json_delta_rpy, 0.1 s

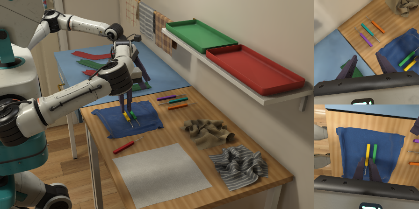R 463 42 828, 0 1 -100, 100 -5 0, 16. L 603 186 852, 42 -27 -87, -55 -83 -1, 70. Base. Camera 96 -1138 1554, 34 80 -50, 92 -39 0

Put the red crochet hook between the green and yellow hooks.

{"right": {"position": {"x": -3.4, "y": -12.3, "z": 1.5}, "rotation": {"roll": -0.2, "pitch": 0.0, "yaw": -2.0}, "grip": 0.15}, "left": {"position": {"x": 1.6, "y": -0.7, "z": 0.0}, "rotation": {"roll": -0.4, "pitch": -0.1, "yaw": 1.0}, "grip": 0.60}}
